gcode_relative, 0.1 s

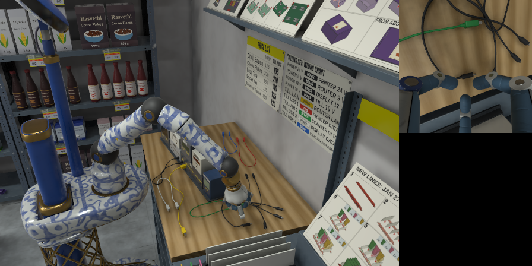R 507 -354 924, 30 6 -95, 62 -77 15, 26, tips 0 -21 133, 18 10 132, -18 10 133. Base. Camera -40 -1182 1790, 36 81 -46, 91 -42 -2

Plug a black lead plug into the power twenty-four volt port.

G91 G1 X-0.1 Y-1.3 Z-0.1 A0.1 B0.0 C-0.4 S26.2
